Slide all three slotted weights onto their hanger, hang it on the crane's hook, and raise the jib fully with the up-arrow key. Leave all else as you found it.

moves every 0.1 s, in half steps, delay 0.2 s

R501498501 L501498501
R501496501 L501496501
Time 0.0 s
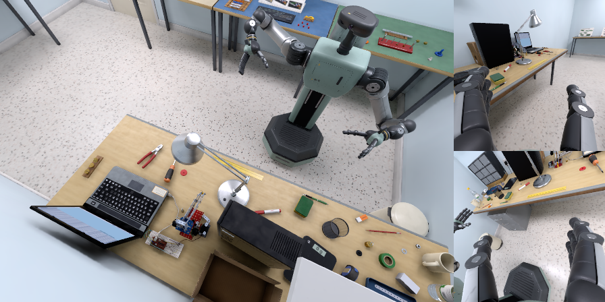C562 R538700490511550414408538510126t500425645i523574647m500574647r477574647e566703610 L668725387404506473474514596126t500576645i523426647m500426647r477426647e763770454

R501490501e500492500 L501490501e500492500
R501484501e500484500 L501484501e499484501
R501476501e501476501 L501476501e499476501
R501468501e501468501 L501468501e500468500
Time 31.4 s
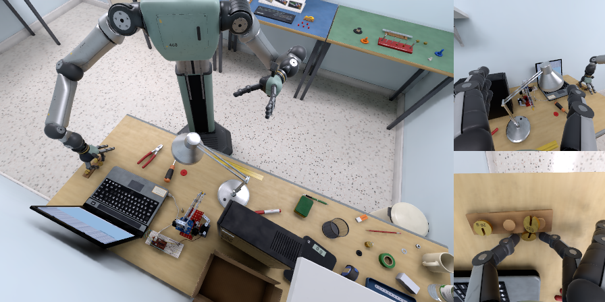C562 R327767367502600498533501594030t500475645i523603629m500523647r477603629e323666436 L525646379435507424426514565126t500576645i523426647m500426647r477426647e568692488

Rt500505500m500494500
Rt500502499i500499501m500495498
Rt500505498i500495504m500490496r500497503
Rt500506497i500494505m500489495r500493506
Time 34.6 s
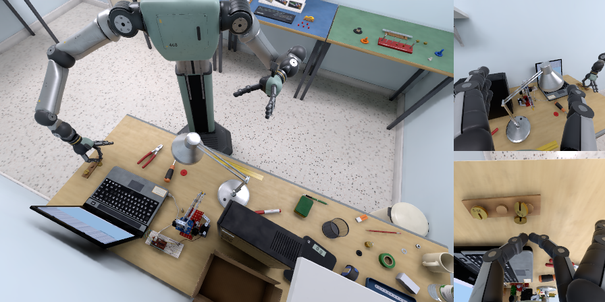C562 R329758370527595486534504594000t500489645i523602629m500506647r477602630e315658447 L525646379435507424426514565126t500576645i523426647m500426647r477426647e568692488

Rt500448498m500548498
Rt500465494m500537494
Rt500480494m500523494
Rt500489496
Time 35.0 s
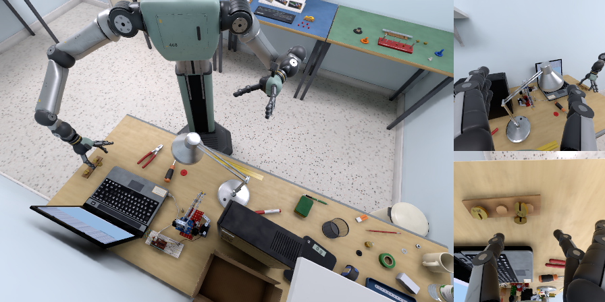C562 R329758370527595486534504594089t500445651i523602629m500551653r477602629e315658447 L525646379435507424426514565126t500576645i523426647m500426647r477426647e568692488

hold
R501498502501500502500t500500498m500499499
R499502498503500507500t500505499m500494500
R498510495507502515500t500508499m500491500
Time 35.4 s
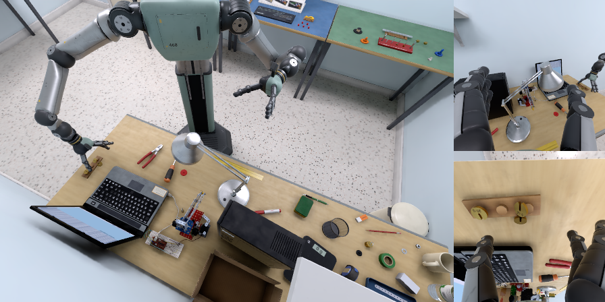C562 R329758370527595486534504594126t500426646i523602629m500573647r477602629e315658447 L525646379435507424426514565126t500576645i523426647m500426647r477426647e568692488

R496516491513502523500t500510500m500489500
R494518487514502526500t500510500m500489500
R496516486512502527500t500509500m500489500
R497512493510502522500m500489500
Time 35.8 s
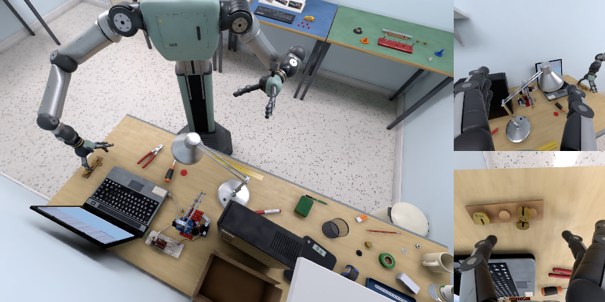C562 R328760369517598491534502594113t500433645i523602629m500564647r477602629e317661443 L525646379435507424426514565126t500576645i523426647m500426647r477426647e568692488

R498506496507500515500t500505500m500489500
R499502498504500509500t500506499m500489499
R500500500t500507500m500489495
Rt500508499m500489490
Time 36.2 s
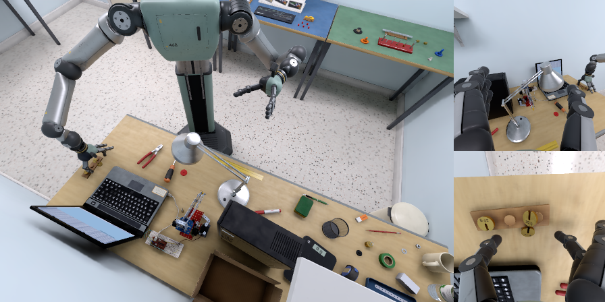C562 R327763366502600499535501594092t500442645i523602629m500551647r477602629e322665436 L525646379435507424426514565126t500576645i523426647m500426647r477426647e568692488

Rt500509500m500489487
Rt500509497m500490488
Rt500509494m500490492
Rt500509491m500496496
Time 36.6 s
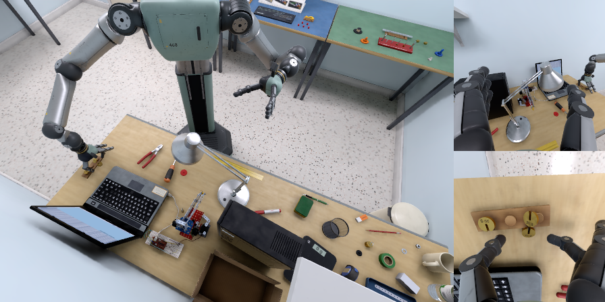C562 R326763366500600500535500594067t500451645i523602629m500535636r477602629e323665435 L525646379435507424426514565126t500576645i523426647m500426647r477426647e568692488

Rt500509489m500497499
Rt500510488m500497500
Rt500510492
Rt500508495
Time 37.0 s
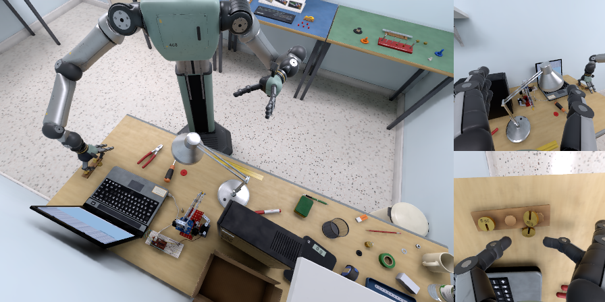C562 R327763366500600500535500594048t500463636i523602629m500528631r477602629e323665435 L525646379435507424426514565126t500576645i523426647m500426647r477426647e568692488

Rt500500503i500499501m500493497r500499500
Rt500495503i500501500m500499500r500500499
Rt500497500r500501499
Rt500502498
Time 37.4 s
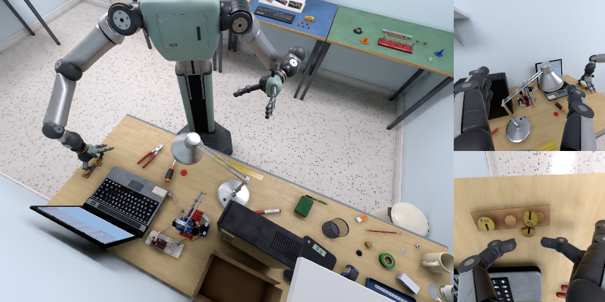C562 R327764366500600500535500594036t500470630i523602630m500524630r477601630e323665435 L525646379435507424426514565126t500576645i523426647m500426647r477426647e568692488

hold
Rm500501500
Rt500503499
Rt500503500i500502498
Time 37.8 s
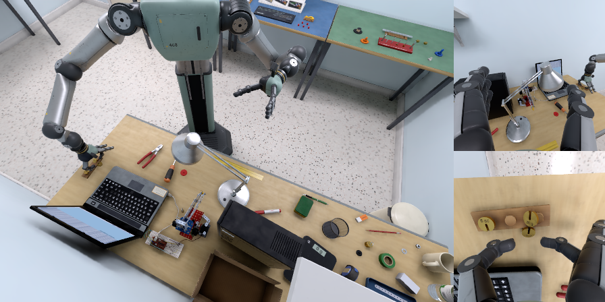C562 R327763366500600500535500594038t500470629i523601631m500525631r477603629e323665435 L525646379435507424426514565126t500576645i523426647m500426647r477426647e568692488

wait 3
R501506502
R499514503500498500500
R499520503500496500500
R498522501500494500500
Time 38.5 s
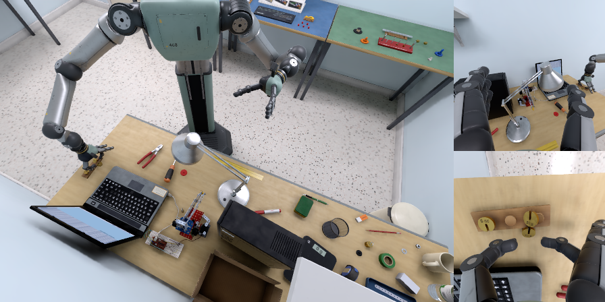C562 R326764366500600500535500594035t500472629i523601631m500525631r477603629e323665435 L525646379435507424426514565126t500576645i523426647m500426647r477426647e568692488

R498520501
R501514502500498500500
hold
hold
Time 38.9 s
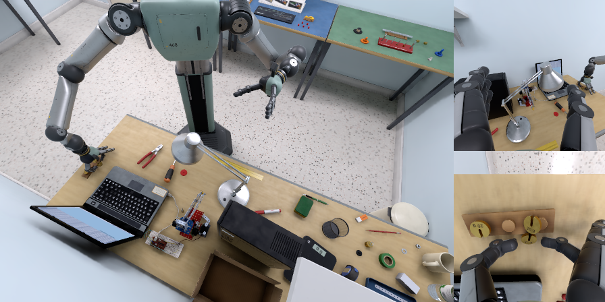C562 R326769366500600500532500595035t500473629i523601631m500525631r477603629e325667433 L525646379435507424426514565126t500576645i523426647m500426647r477426647e568692488

hold
hold
R501500502
R501502502
R501502502
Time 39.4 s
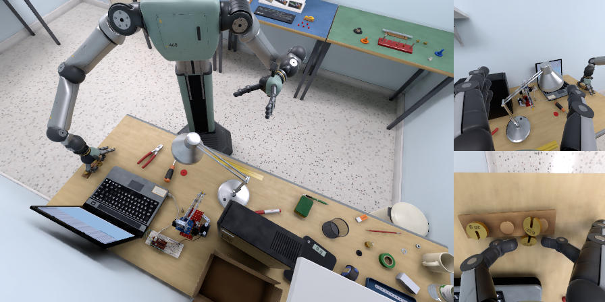C562 R326770366500600500532500595035t500473629i523601631m500525631r477603629e325668433 L525646379435507424426514565126t500576645i523426647m500426647r477426647e568692488

hold
R501502502
hold
R501502502
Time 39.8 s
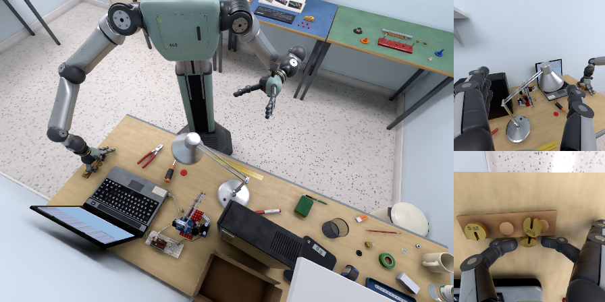C562 R326771366500600500532500595035t500473629i523601631m500525631r477603629e325668433 L525646379435507424426514565126t500576645i523426647m500426647r477426647e568692488

R501498502
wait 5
Rt500502500i500502498m500497500
Rt500504500m500495500
hold
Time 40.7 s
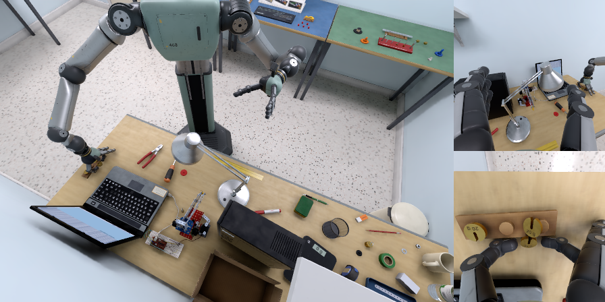C562 R326771366500600500532500595035t500473629i523601631m500525630r477603629e326668433 L525646379435507424426514565126t500576645i523426647m500426647r477426647e568692488

Rt500504500m500495500
Rt500503500m500495500
Rt500503500m500495500
Rt500503500m500495500
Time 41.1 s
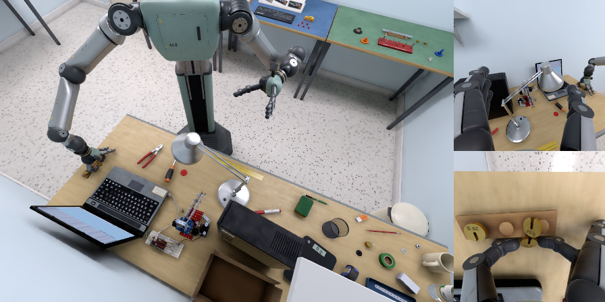C562 R326771366500600500532500595027t500476629i523600631m500521630r477603629e326668433 L525646379435507424426514565126t500576645i523426647m500426647r477426647e568692488

Rt500500499i500502498m500499499r500499501
R499500503t500501498i500499500m500496497r500496504
Rt500502498i500496503r500494505
R501500502t500504499i500495504m500494498r500494505
Ri500495504m500495499r500494505
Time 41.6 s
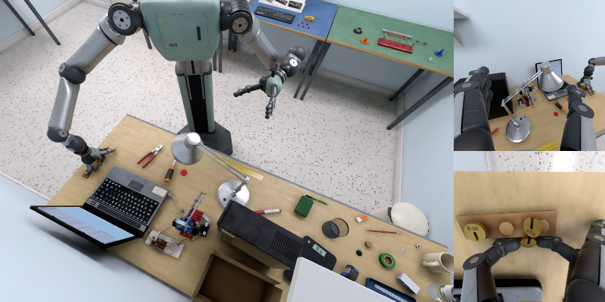C562 R326771366500600500532500595023t500477629i523600631m500518631r477603629e326668433 L525646379435507424426514565126t500576645i523426647m500426647r477426647e568692488

Ri500495504r500494505
Rt500503499i500495504r500494505
hold
hold
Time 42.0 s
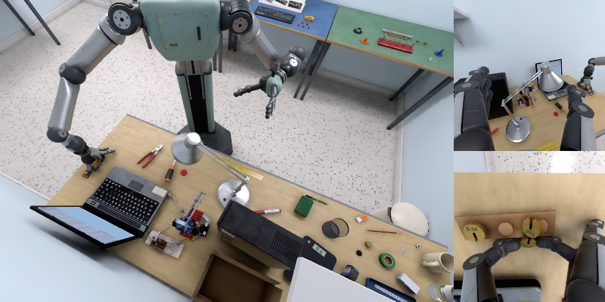C562 R326771367500600501532499595022t500478629i523596635m500517630r477598634e326668433 L525646379435507424426514565126t500576645i523426647m500426647r477426647e568692488

R504502498
R505502498
R507502497
R509502496
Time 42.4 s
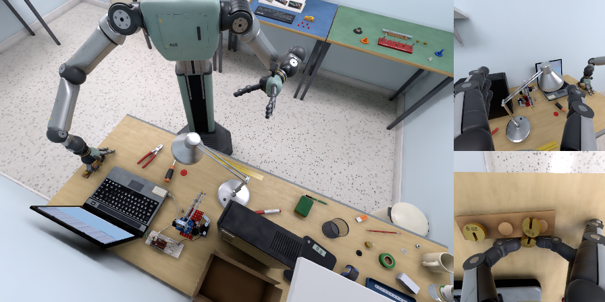C562 R326771367500600502532498595022t500478629i523595636m500517630r477596635e326668432 L525646379435507424426514565126t500576645i523426647m500426647r477426647e568692488

hold
R508502498
R506500499
R504498500
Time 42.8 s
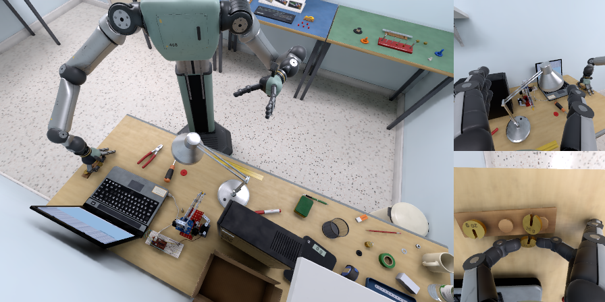C562 R327771366500600502531498595022t500478629i523595636m500517630r477595635e326668432 L525646379435507424426514565126t500576645i523426647m500426647r477426647e568692488

R504496500
R504494498
R502492499
R501490502
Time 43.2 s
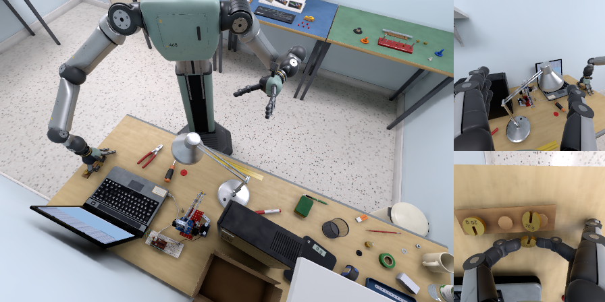C562 R328770366500600501531499595022t500478629i523594637m500517630r477594636e326668432 L525646379435507424426514565126t500576645i523426647m500426647r477426647e568692488

R502488504
R499486503
R499490503
R501494502
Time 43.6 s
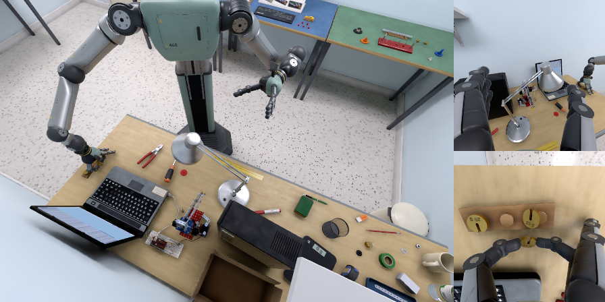C562 R328768366500600500532500595022t500478629i523592638m500517630r477592638e325668433 L525646379435507424426514565126t500576645i523426647m500426647r477426647e568692488

hold
hold
R502484505
R509466511
R526454523497504497500
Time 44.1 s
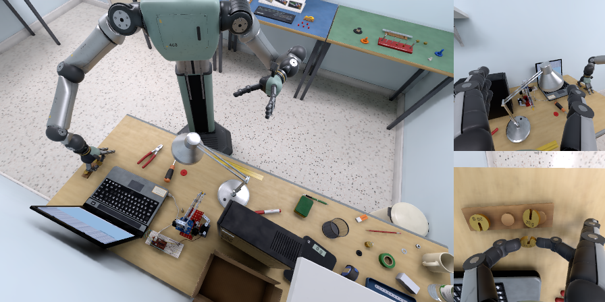C562 R328767366500600500532500595022t500478629i523592638m500517630r477592638e325667433 L525646379435507424426514565126t500576645i523426647m500426647r477426647e568692488

R544450535496508495500
R564458543493512494500
R576466547491514491500
R585472551492516488500
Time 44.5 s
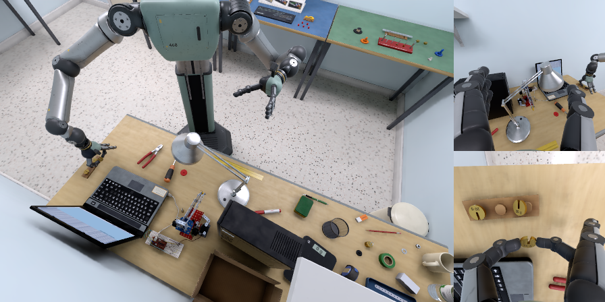C562 R333759370501600498535501594022t500478629i523592638m500517630r477592638e319662439 L525646379435507425426514565126t500576645i523426647m500426647r477426647e568692488

R588476548492516488500
R590482547493514490500
R589484545493514490500
R591488544495512489500
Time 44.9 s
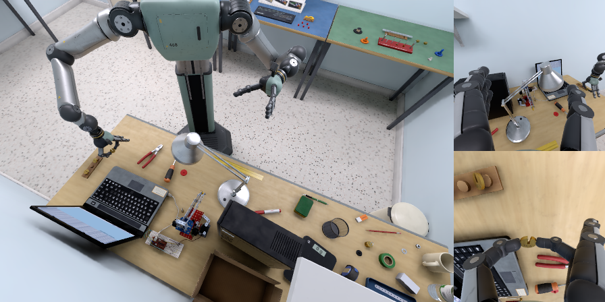C562 R351753380508599491545504589022t500478629i523592638m500517630r477592638e314656448 L525646379435507424426514565126t500576645i523426647m500426647r477426647e568692488

R592490542496512491500
R594492536496512491500
R595496534496510491500
R596500533497510493500
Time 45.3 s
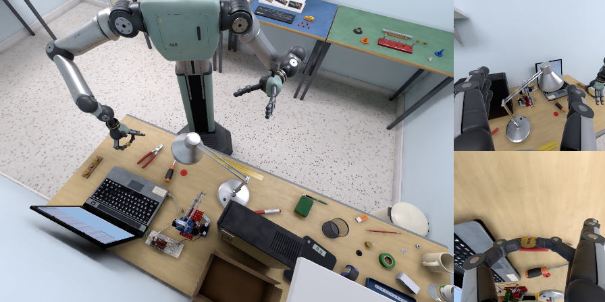C562 R371750389513598486555505584022t500478629i523592638m500517630r477592638e313656451 L525646379435507424426514565126t500576645i523426647m500426647r477426647e568692488

R597502528497510493500
R597504524497508493500
R598506521497508493500
R601508518497508493500
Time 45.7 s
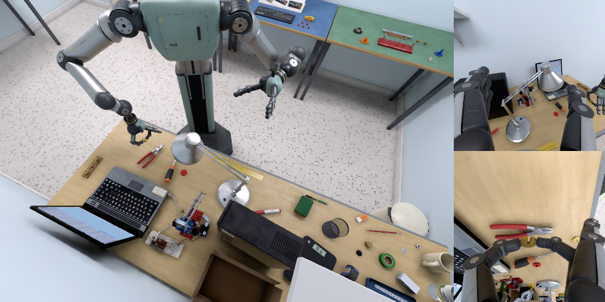C562 R392750396518597482561504579022t500478629i523592638m500517630r477592638e319668450 L525646379435507424426514565126t500576645i523426647m500426647r477426647e568692488

R601510513498508495500
R600512512498508495500e568560467
R597514506496506495500e568552467
R591522502498506496500e569552477
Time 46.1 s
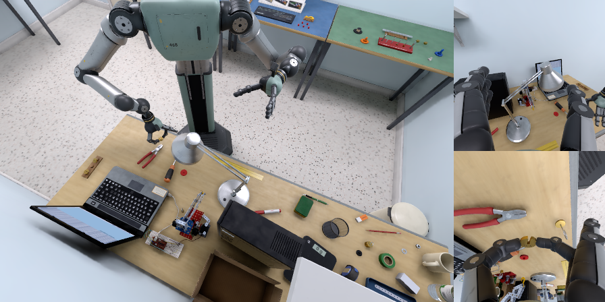C562 R414751399521595479566502575022t500478629i523592638m500517630r477592638e331683446 L525646379435507424426514565126t500576645i523426647m500426647r477426647e568692488

R580530503498506496500
R552542503
R521554502
R501546502m500494497r500499501
